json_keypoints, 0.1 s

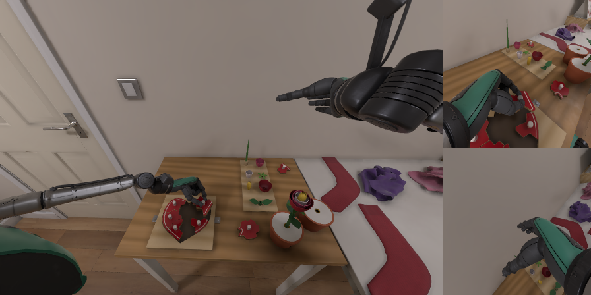R 517 -64 457, 63 68 -39, 71 -70 -6, 96, tips 15 -12 123, 21 106 124, 4 106 125, -13 107 122, -28 104 102. L 403 183 80, -17 -61 -78, -97 26 1, 3, tips 16 -33 125, 17 -57 126, 6 -44 67, -10 -42 59, -22 -40 54. Camera 113 23 580, 76 21 -61, 26 -97 -2
{"right": {"points": [441.7, -145.1, 503.2, 475.5, -23.5, 460.2, 558.2, -104.6, 452.8], "thumb": [15.0, -12.0, 123.1], "index": [21.1, 105.6, 124.2], "middle": [4.0, 106.3, 125.3], "ring": [-12.5, 106.7, 121.6], "little": [-28.1, 104.3, 102.2]}, "left": {"points": [424.0, 255.5, 173.3, 392.1, 185.8, 80.3, 414.2, 179.8, 80.0], "thumb": [16.4, -32.5, 124.7], "index": [16.6, -57.0, 125.8], "middle": [6.5, -43.8, 66.5], "ring": [-10.2, -41.7, 58.8], "little": [-21.8, -40.4, 53.8]}}

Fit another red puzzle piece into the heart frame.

{"right": {"points": [441.6, -145.1, 503.3, 475.5, -23.6, 460.2, 558.2, -104.6, 452.8]}, "left": {"points": [408.9, 258.0, 173.6, 365.9, 194.1, 81.1, 384.0, 185.6, 80.7], "thumb": [17.3, -39.3, 122.9], "index": [17.4, -50.5, 123.7], "middle": [6.4, -43.8, 66.3], "ring": [-10.5, -41.1, 59.4], "little": [-21.4, -40.4, 53.8]}}
